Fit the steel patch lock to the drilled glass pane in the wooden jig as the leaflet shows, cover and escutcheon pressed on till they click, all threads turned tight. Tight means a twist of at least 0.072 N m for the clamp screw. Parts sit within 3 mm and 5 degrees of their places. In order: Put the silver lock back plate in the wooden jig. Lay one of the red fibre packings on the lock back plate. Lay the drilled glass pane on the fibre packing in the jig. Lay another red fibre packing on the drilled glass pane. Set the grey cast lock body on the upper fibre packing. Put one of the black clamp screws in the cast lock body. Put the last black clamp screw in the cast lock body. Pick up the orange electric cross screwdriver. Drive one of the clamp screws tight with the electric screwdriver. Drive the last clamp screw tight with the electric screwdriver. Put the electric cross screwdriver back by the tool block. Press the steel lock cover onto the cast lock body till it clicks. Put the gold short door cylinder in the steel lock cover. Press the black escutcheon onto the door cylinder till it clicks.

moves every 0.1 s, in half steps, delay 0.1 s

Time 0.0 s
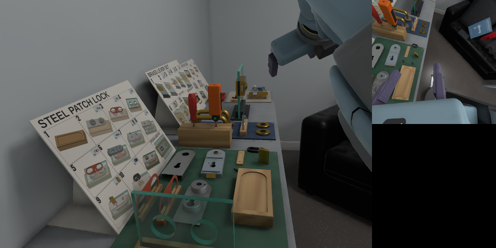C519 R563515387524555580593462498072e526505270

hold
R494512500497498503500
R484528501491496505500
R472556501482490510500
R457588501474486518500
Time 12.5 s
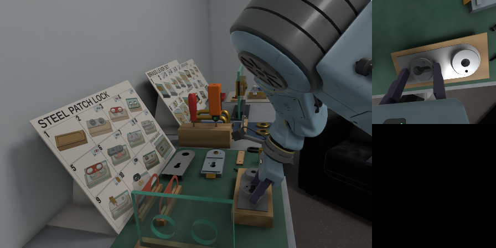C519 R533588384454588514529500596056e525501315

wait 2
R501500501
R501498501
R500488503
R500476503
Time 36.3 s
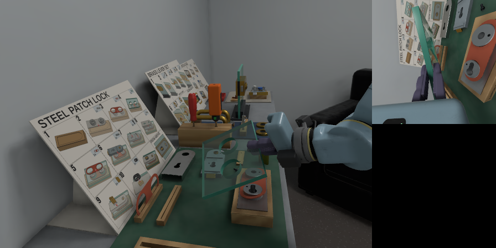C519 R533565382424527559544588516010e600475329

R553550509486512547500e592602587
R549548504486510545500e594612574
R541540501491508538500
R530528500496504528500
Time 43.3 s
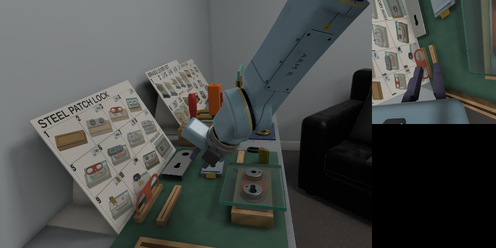C519 R504573386464578551578555471023e557475313

R459498502490498480500e435526472
R460500503490498480500
R457502506488496478500
R440504505483494475500e441546510
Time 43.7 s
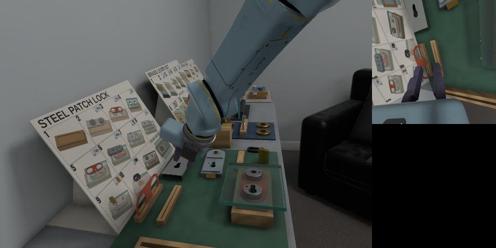C519 R495573387475587543586541469023e542480307

R432506505480494469500e438562521
R433508506480494469500e438572526
R437506505480494472500
R447504504481496476500
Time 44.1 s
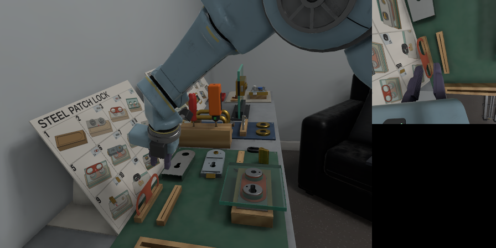C519 R481574388493595530594517469023e529493311

R464504502488498484500
R477502502493498493500
R489500499496498496500
R496502501
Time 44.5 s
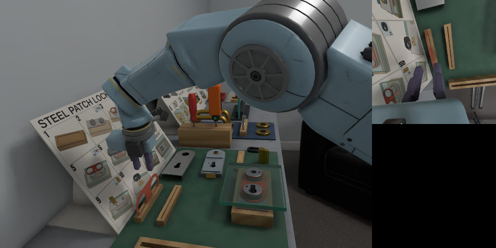C519 R472575388505598521596501471023e522506317

hold
R500500500
hold
hold
hold
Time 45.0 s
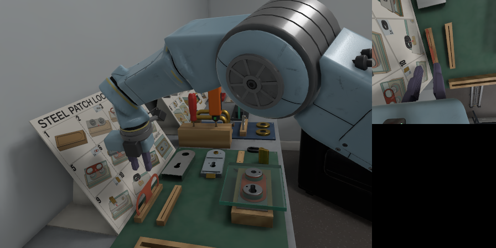C519 R471575388506598520596500471023e521507317

R499510501500500500492
R497524500
R499540499
R499548499
R499542501
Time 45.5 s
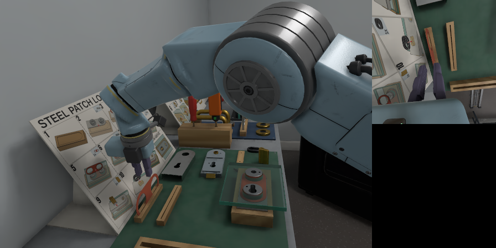C519 R471580388506598520596500471015e520509318

R497532503
R496518501
R496508501
R497502500
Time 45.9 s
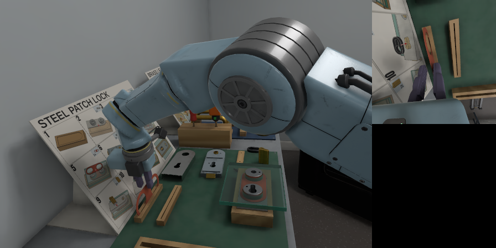C519 R471587388506598520596500471015e519512319

hold
hold
R500500500500500500485
hold
hold
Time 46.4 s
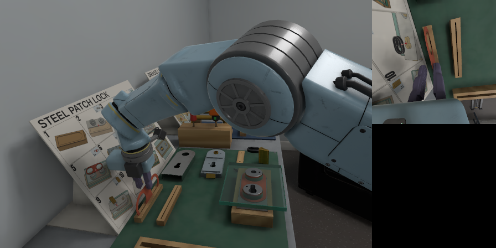C519 R470588388506598520596500471013e519512319

hold
hold
hold
R500496500
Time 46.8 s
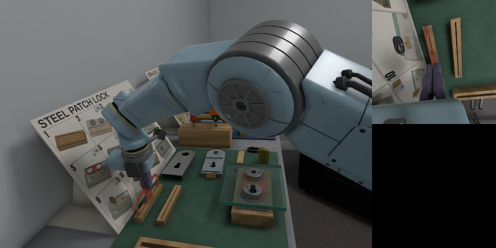C519 R470588388506598520596500471001e519512319

R500488500
R503474500
R506462500500500503500
R518462500502500509500
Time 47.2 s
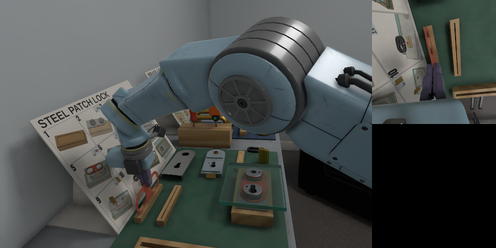C519 R470585388506598520596500471000e519511319

R537472499509502519500
R550482498513502526500
R560490498512500532500e557420476
R565500498512500535500
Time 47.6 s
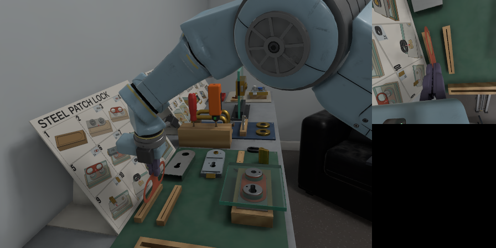C519 R477579388494596526595514471000e527498315

R564502499512502532500
R552500499510502526500
R541500498509500522500
R537500499507500520500
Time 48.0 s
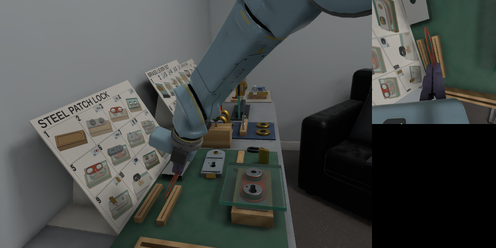C519 R490578388472590534588538472000e542484315

R538500501507500520500
R538500501507500520500
R537502499506500519500
R534500499505500517500
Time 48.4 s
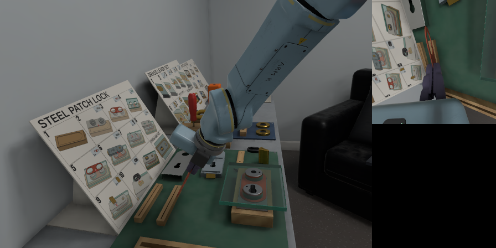C519 R499579388459582539581553475000e559479323

R531500499505500517500
R533500500505500517500
R534500499505500517500e583514539
R533500498505498517500e580518536
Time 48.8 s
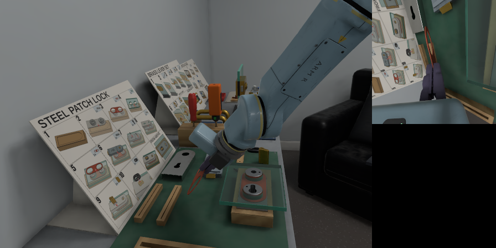C519 R506578388449575543573564477000e578480332

R538502498506498522500e591524539
R548500500507500526500e604534541
R554500497508498530500e611540537
R557500497508498530500e609546531
